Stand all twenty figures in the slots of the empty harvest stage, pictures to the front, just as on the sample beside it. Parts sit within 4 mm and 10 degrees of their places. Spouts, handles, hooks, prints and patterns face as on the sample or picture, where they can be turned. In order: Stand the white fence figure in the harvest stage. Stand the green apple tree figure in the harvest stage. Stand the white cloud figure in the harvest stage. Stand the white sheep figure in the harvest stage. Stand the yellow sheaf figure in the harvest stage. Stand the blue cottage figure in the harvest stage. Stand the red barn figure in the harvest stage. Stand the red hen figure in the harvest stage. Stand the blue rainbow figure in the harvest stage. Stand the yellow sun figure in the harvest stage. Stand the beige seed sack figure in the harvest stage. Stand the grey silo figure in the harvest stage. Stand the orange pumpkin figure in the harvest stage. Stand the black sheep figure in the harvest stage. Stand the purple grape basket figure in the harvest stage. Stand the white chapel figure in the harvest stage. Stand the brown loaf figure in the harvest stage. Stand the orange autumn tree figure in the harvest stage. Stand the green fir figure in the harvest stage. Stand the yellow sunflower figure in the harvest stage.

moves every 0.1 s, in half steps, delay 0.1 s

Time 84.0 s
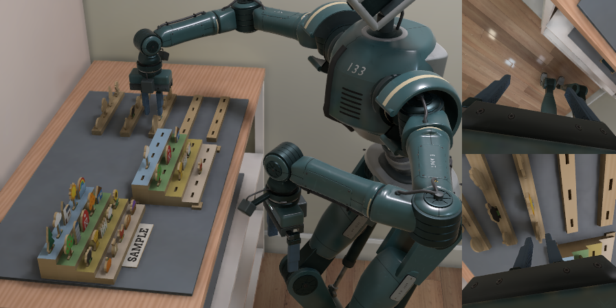C532 R435766728500600501599500484026e503707760 L515756558500600500472500596110e577705517

R500538500
R500544500
R500538500500500500489
R502526499
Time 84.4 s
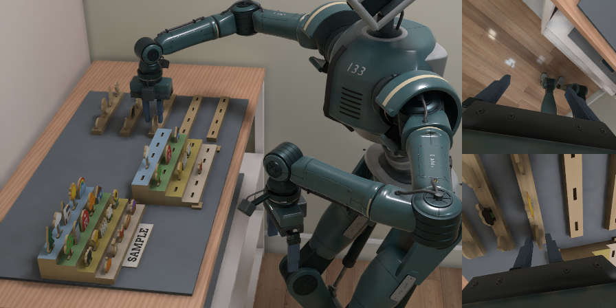C532 R435775728500600501599500484024e502710759 L515756558500600500472500596110e577705517

R500514500500500500477
R500506500
hold
hold
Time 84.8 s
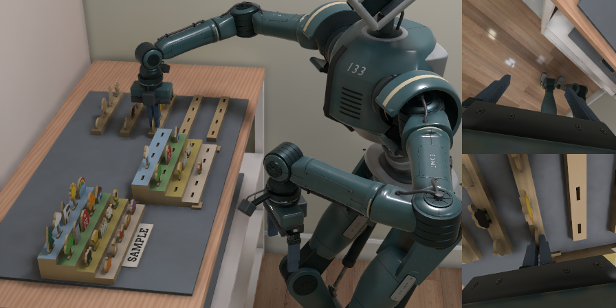C532 R435776728500600501599500484004e502710759 L515756558500600500472500596110e577704517

R500498500
R500480500
R501456497500494500500
R501432493500476500500
R503422488500454500500
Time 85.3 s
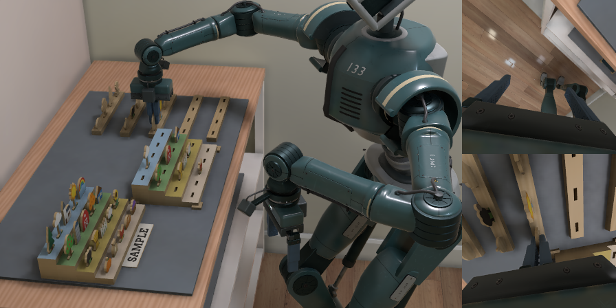C532 R435770728500600501599500488004e503708760 L515756558500600500472500596110e577705517

R506444480500426500500
R509474472499402498500
R510494469499388498500e493492494
R509498467499384498500
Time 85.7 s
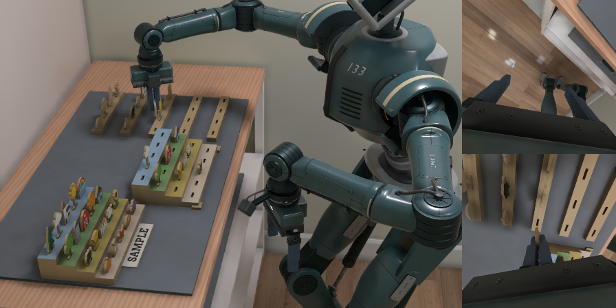C532 R436760723500600500589500545004e502706760 L515756558500600500472500596110e577704517

R511500466500384500500
R511502466500384500500
R510502469498384501500
R509500467497384499500
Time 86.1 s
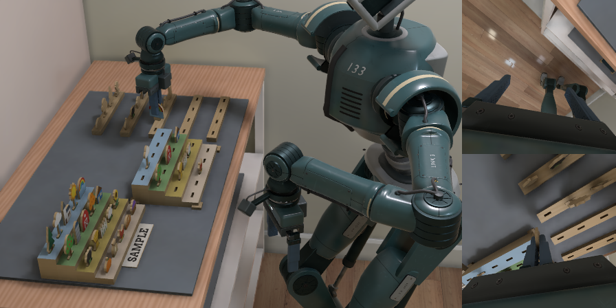C532 R439760715499600500514500599004e501706758 L515756558500600500472500596110e577704517

R509500467499384498500e491496491
R509500467500384500500e491496491
R509498467500384500500e491496491
R511500468500386500500e491498491
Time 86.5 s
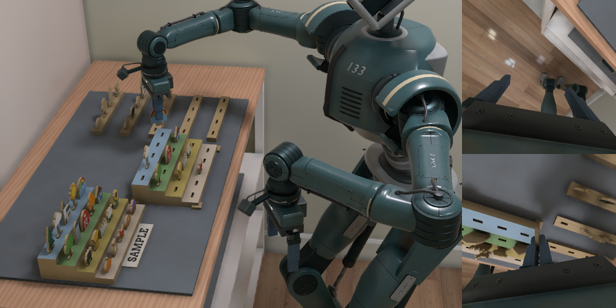C532 R441760708500600500435500576004e499706756 L515756558500600500472500596110e577704517

R509500472500396500500
R507502477500410500500
R505508482500438500500
R502512490500466500500
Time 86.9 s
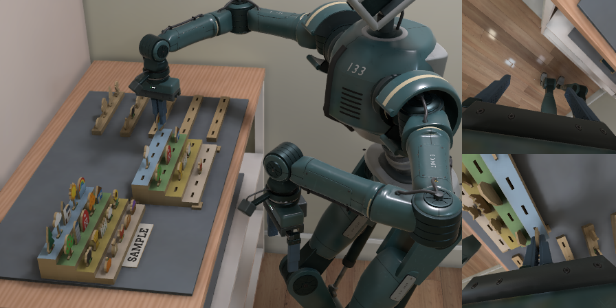C532 R442761704500600500403500525004e497706755 L515756558500600500472500596110e577704517

R501510497500486500500
hold
hold
hold
